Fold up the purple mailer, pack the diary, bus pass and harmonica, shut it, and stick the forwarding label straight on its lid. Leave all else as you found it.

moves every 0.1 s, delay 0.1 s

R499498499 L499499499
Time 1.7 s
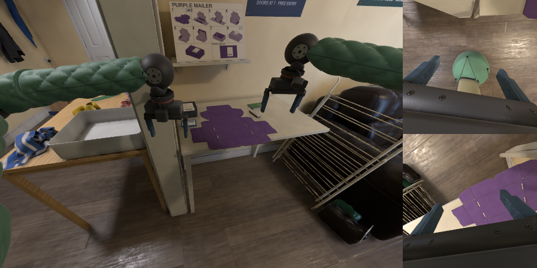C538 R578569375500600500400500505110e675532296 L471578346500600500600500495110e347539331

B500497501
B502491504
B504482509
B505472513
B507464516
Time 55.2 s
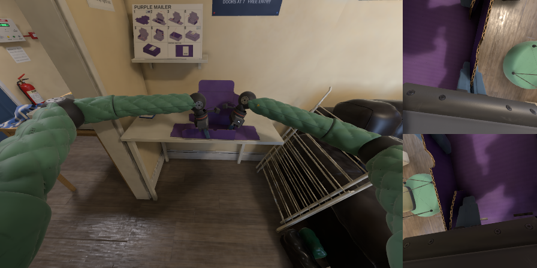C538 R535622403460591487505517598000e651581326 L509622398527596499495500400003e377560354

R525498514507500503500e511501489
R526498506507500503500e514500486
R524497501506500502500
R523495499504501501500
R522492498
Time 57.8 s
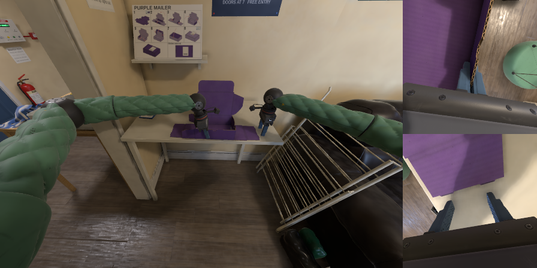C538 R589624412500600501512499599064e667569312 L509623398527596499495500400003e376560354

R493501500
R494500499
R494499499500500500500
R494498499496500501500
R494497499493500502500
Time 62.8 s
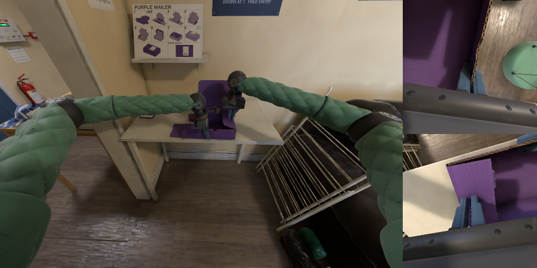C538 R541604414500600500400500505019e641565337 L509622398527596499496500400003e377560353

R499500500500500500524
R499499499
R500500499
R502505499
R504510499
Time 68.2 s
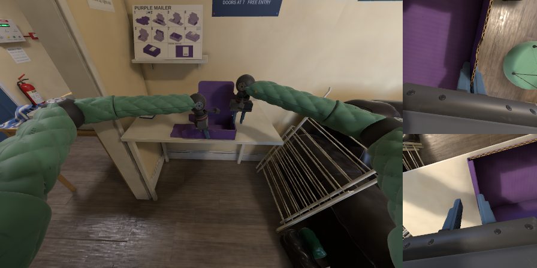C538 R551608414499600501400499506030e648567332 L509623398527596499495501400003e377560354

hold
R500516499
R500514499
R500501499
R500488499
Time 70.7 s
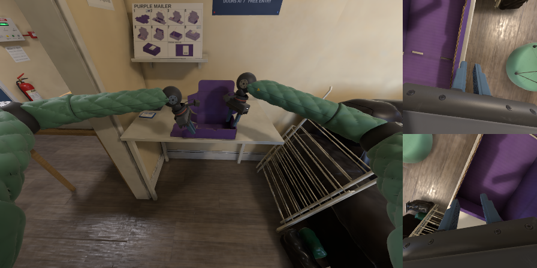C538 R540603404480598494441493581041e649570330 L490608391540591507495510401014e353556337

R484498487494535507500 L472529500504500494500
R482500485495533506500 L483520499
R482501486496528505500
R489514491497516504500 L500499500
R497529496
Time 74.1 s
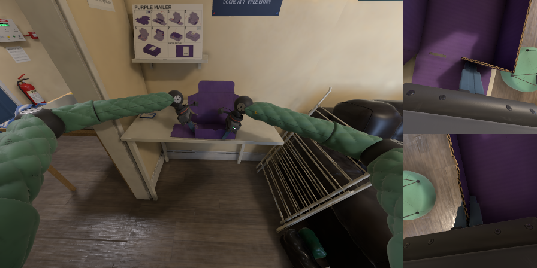C538 R530624397466594501504500600003e652583325 L491622412543590492496492400000e363566345

L525499486494500504500
L519499484495500503500
L512499486497500502500
L506499488
L504498490
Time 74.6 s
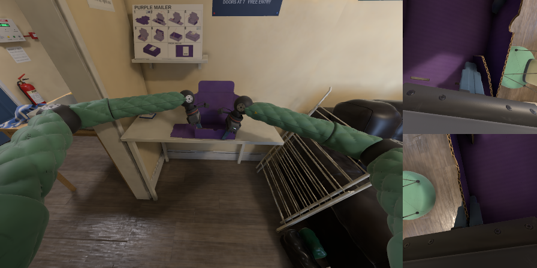C538 R530624397466594501504500600003e652583325 L502622406538591483496483402000e372565351

L502498494
L500498498
L495499508501500499500
L489499517502500498500e500502500
L481499518504500497500
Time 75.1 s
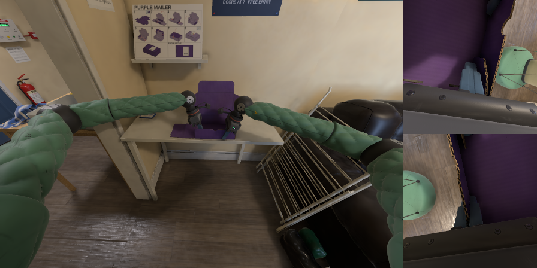C538 R530624397466594501504500600003e652583325 L503622404538591483496483402000e372565351

L476498516506500497500
L475498509507500497500
L476498504506500497500
L476495501504500498500e483502488
L477491500e486498490
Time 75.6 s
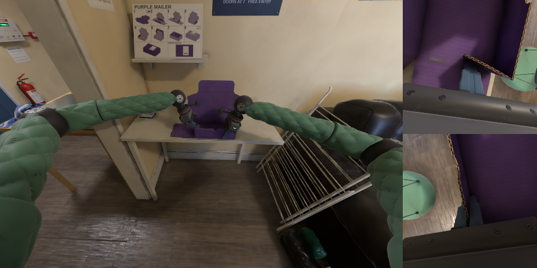C538 R530623397466594501504500600003e653583325 L490622412543590492496493400000e363566345

L486493500
hold
hold
L500498499
L500498499
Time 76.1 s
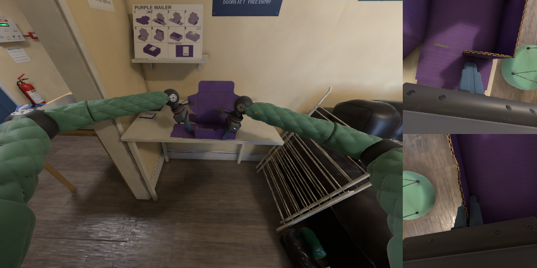C538 R530624397466594501504500600003e652583325 L484620412544590493496495400000e358565341

hold
L491495505499499499500
L475488515498499497500
L466484525497499495500
L467484532496499494500e500502500
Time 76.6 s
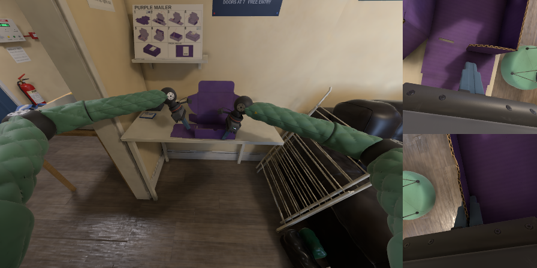C538 R530624397466594501504500600003e652583325 L481619414545589493496494400000e356565340

L478487538496499494500
L493492544496499494500
L507499546496499495500
L512501547496499495500e544509529
L514501548496499494500e550508531
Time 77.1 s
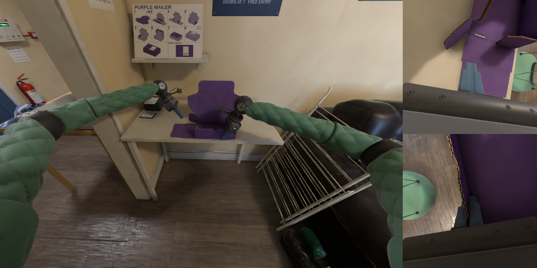C538 R530624397466594501504500600003e653583325 L470613437555582486497486401000e362568344

L515501547496499494500e554511529
L522506536496499494500e553515525
L533512516497499494500e543517518
L540515498497498495500e531517512
L541516483498499497500
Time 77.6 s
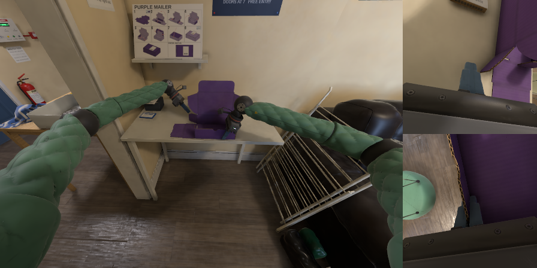C538 R530624397466594501504500600003e652583324 L479616457564575481496478402000e385573356

L523511478500499498500
L493504480502499498500
L470499478505500499500
L467497470508500499500e457502477
L475496464511500498500e455503473
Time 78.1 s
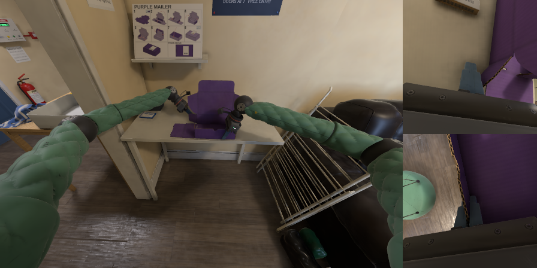C538 R530624397466594501504500600003e652582324 L487621449568571482497478402000e377578352

L488497465513500498500e463504475
L499500467516500499500e470504478
L508500470518500500500e478502483
L517500474518500505500
L525499478519499511500
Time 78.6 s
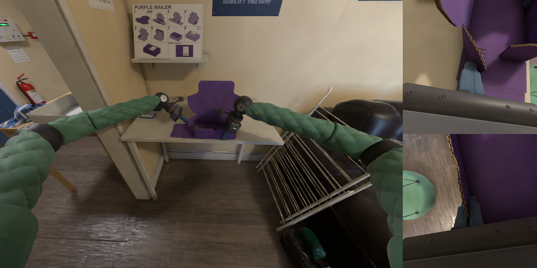C538 R530624397466594501504500600003e653583325 L481621430569572503497507400000e355577337

L530498484520497514500
L530498492520495515500
L529498502520494515500
L530499510520493516500
L526499514518493513500
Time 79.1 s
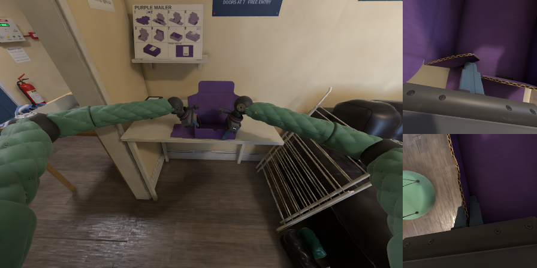C538 R530624398466594502504500600003e653583325 L495621424548580536497542409000e359567342

R500507499500500500500 L517501514512494508500
L510505513507496504500e520503512
L506505512
L503502508
hold
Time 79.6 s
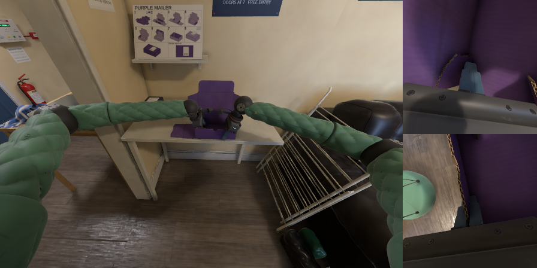C538 R530624398466594501504500600003e652583325 L504622430534578553496557418000e371565350

L497498495500500499500
L492497486497501498500
L484498481491504494500
L476498481485507490500
L473499486482507487500
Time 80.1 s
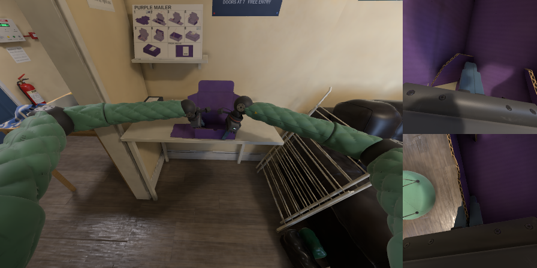C538 R530624397466594502504500600003e652583325 L501622427538579548497553415000e366565347

L475499493482506486500
L475497498487505489500
L475492500494503494500e487504489
L482492500
L491494500
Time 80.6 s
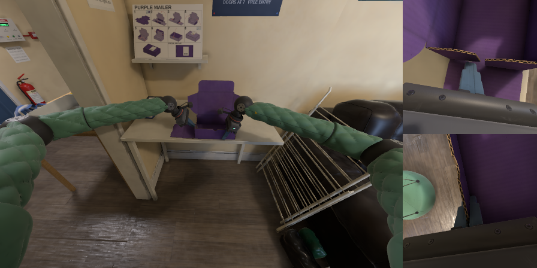C538 R530624397466594502504500600003e653583325 L487620423557579523496531405000e353568337

hold
hold
hold
hold
L481499496496497509540
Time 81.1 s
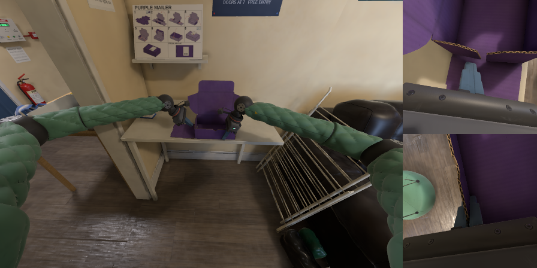C538 R530624397466594502504500600003e653583325 L485619424557579523496531405000e352568336

L462498494491495517540
L455495494490495520540e500475502
L455497494489495522540
L455497494489494523528
L456498494489494523500
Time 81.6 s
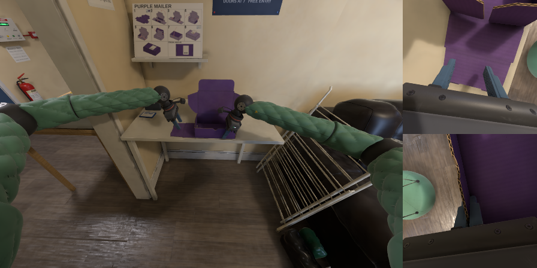C538 R531623398466594502504500600003e653582325 L464618421528595512497514401064e350557335

L461506494490494520500e511485509
L468513495492496517500
L482510497495498510500
hold
hold
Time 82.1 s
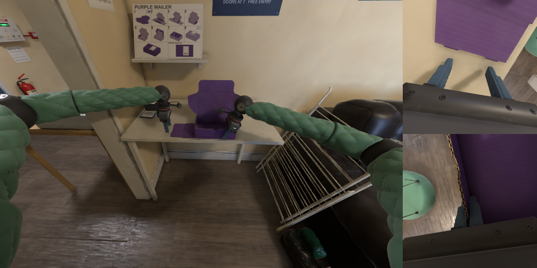C538 R530623397466594502504500600003e653583325 L449622419501600500503500400065e353551337

L500499500
hold
hold
L504505500501499500500
L508510500502498500500
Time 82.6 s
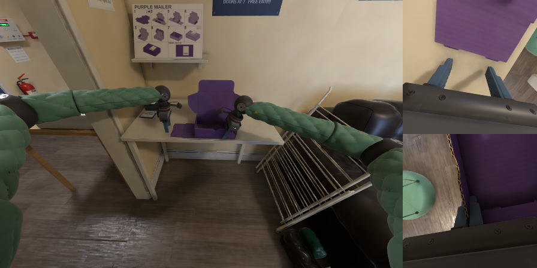C538 R530623397466594502504500600003e653582325 L448623419500600500503500400065e353551337

L507507499502499500500
L505501499
L505500499
L506500499500500500500
L505499499497500500500
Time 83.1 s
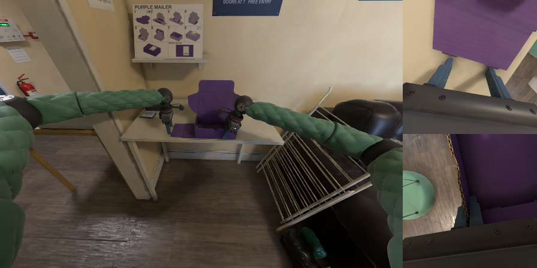C538 R531623398466594502504500600003e653583325 L451625419500600501504501400064e354552339

L505498499493500499500
L505497499491500499500
L505497499491501499500
L506498499494503499500
L506500499497507499500
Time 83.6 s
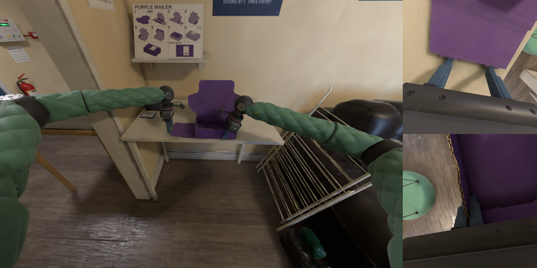C538 R531623398466594502504500600003e653583325 L452624419499599490502490401064e358552342

R499507498 L505500499500509499500
L503501499502508497500
L504501499506505489500e489509492
L505501498508501480500e475515480
L506499497505498475500
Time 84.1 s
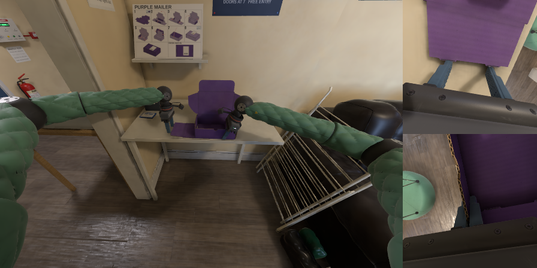C538 R531624397466594502504500600003e653583324 L452625419508600494490495401065e356554340

L507497497501496473500
L507497498499496474500
L506497498499497476500
L504497498499498485500
hold
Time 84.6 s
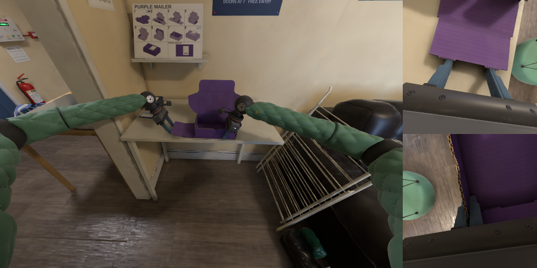C538 R531623397466594502504499600003e653582324 L454624419549587498496500400064e342566327

L503499499500500499500
L502499499
hold
L501496499501500500460
L504487498500500500460e504493505
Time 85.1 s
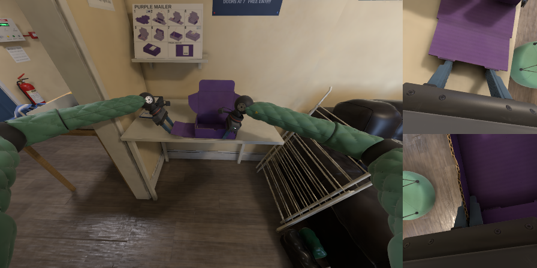C538 R531623397466594502504500600003e653582325 L455624419553585497496500400064e341567326

L508476496500499500460e505491506
L515465496500499500463e508490509
L520461497499498500500e512488513
L526461499495492502500e517485518
Re496506503 L529466499490483503500e520482520
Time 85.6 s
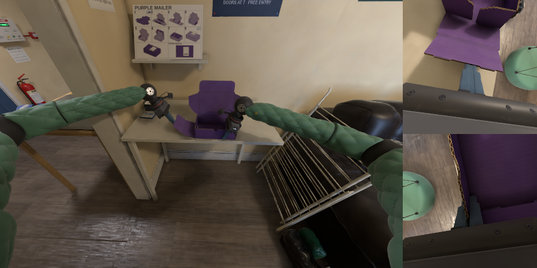C538 R531625398466594502505499600003e653583324 L461610418553585498499498400000e343563328

L532472498484473503500e521482521
Re496504503 L535475498479464503500e524481522
L536482498477461502500e525481521
L538487497477460501500
L540491497477460501500
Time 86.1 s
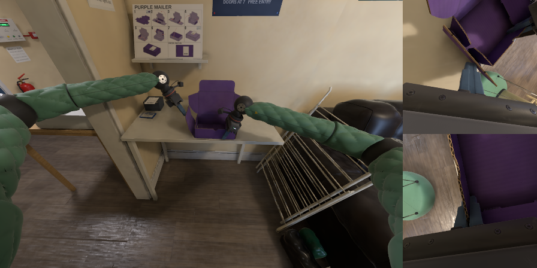C538 R531624398466594502505499600003e653582325 L479597417550587498555466423000e353550337

L537497498478461501500e528488520
L528502498478460503500e524486516
L517506498479461505500e521487513
L508509499488476509500
L505512499497492513500
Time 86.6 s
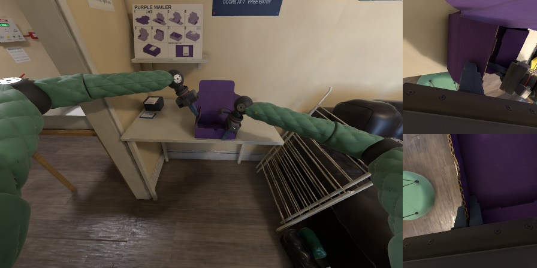C538 R530624398466594502505499600003e653582325 L494597416546589498589454494000e364541345

L506512499501499518500
L506512499501500523500
L506510499501501526500e550474521
L504508499501501524500e549475518
L501504499501500515500e533487512
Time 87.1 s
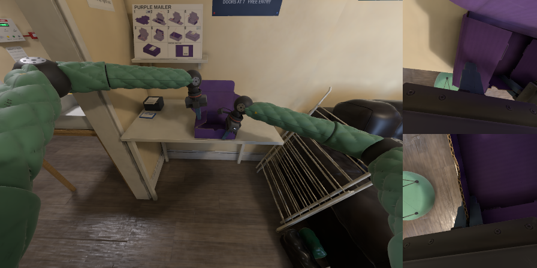C538 R530624397466594502505499600003e652582325 L497604416509600499600491496000e381530353

L499502499501500506500
hold
hold
hold
hold
L499500499500501500540
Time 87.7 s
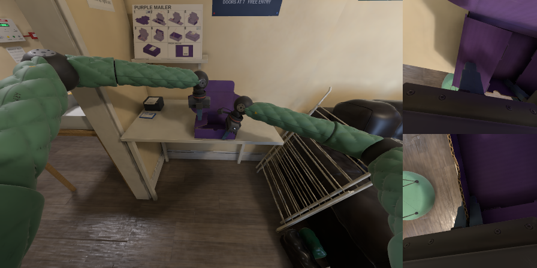C538 R530624397466594502505499600003e652582325 L497605416500600500600500497000e389525355

L499500499500501500540
L499500499500500500540
L500499499500500500540
L500499499500500500523
hold
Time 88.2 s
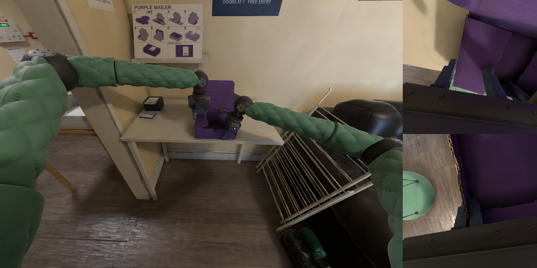C538 R530624397466594502505499600003e652582325 L497605416500600500600500497062e389525355

L498502500
L496507500
L496513499
L498518499
L499520499
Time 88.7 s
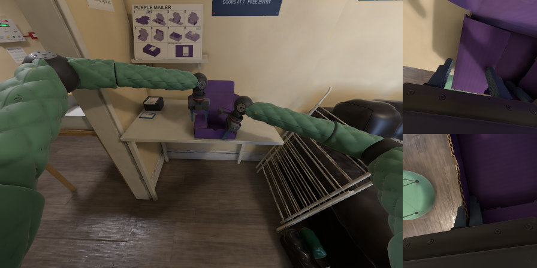C538 R530624397466594502504499600003e652582325 L496607416500600500600500497065e388527356

L496521499
L491519500e499513502
L487516500e498510501
L488511499
hold
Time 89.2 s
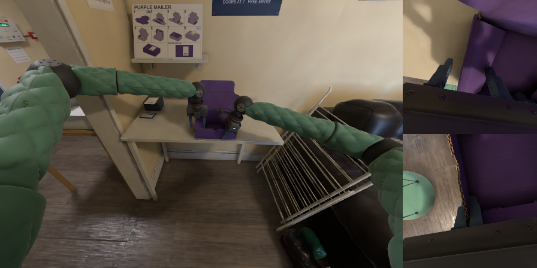C538 R530624397466594502504499600003e652582325 L493618416500600500600500497065e386532356

hold
hold
L499500499500500500460
L499500500500500500460
L499499500500500500460
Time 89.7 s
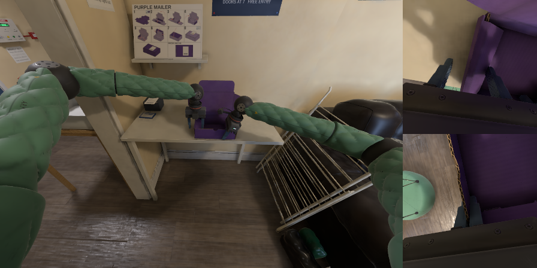C538 R530624397466594502504499600003e652582325 L492620416500600500600500497065e385532355

L499499499500500500460
L498498499500500500465
hold
hold
hold
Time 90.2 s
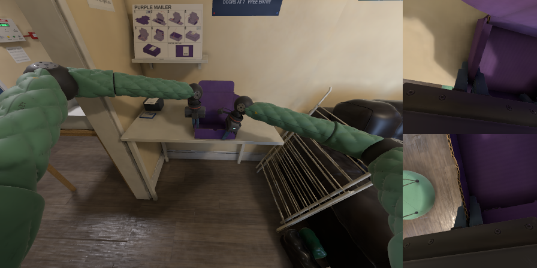C538 R530624397466594502504499600003e653582325 L491619416502600500600498497009e384533355

L501500499
L501498499
L501497499
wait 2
L501500499
L501504499
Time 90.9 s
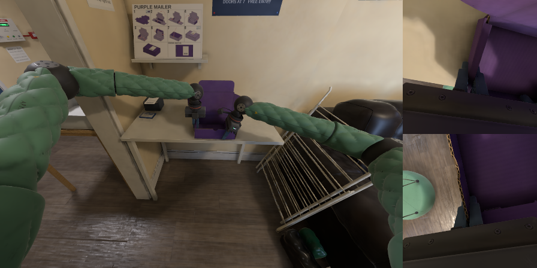C538 R530624397466594502504499600003e653582324 L491619416500600500600500496009e385532355

L501508499
L500512499
L500515499
L500518499
L500519499
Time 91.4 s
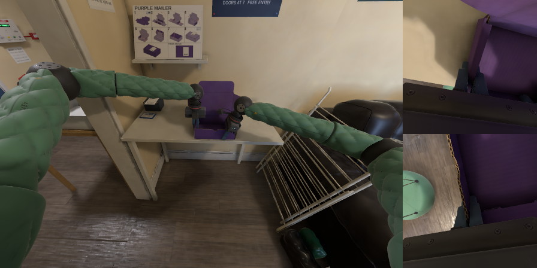C538 R530624398466594502504499600003e652582326 L491620417500600500600500496009e385533356

hold
hold
hold
L500513499500500500522
L500506499e504502502
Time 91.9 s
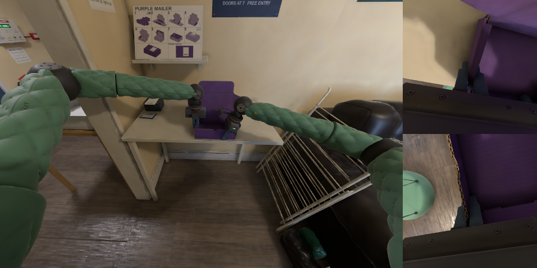C538 R530624399466594502504499600003e652582326 L491620418499600500600501496009e385534357

L500491499
L500465499
L500456497
L498461498e500486497
L492476500e497492497
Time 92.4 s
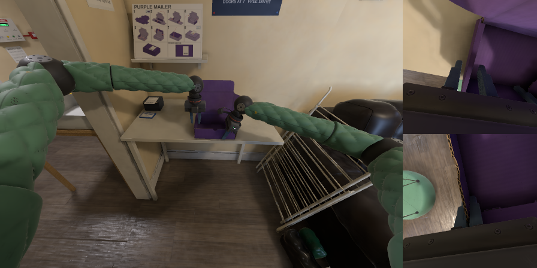C538 R530624397466594501504500600003e652582325 L491608416500600500600500496031e384528354

L485494500e493502497
L488505500e496508500
L495509500e502509503
L499510499e504508504
L500510499
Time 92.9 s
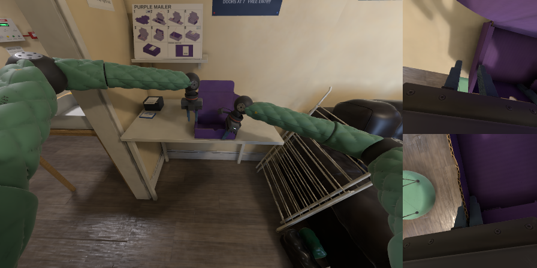C538 R530624397466594501504500600003e653582325 L487607417500600500600500496031e381526352

L500512499
L499515499
L498516499
hold
hold
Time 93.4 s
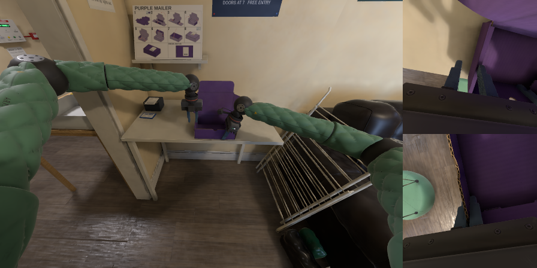C538 R530624398466594502504499600003e652582326 L487608418501600501600499496031e380528353

L498513499
L498500499
L498487499
L499484498
hold
L500496498
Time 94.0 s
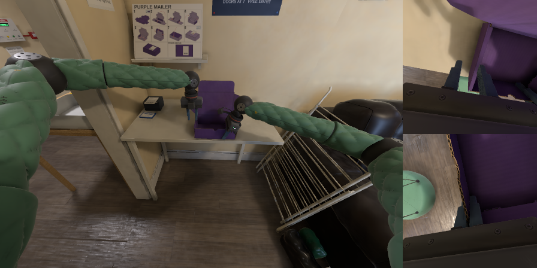C538 R530624397466594501504500600003e652582325 L487605417500600500600500496031e380526352

hold
L497498499500499500540e502500501
L479496496503492502540e490496494
L460494494506484505540e478491486
L451495497508478506540e476491484
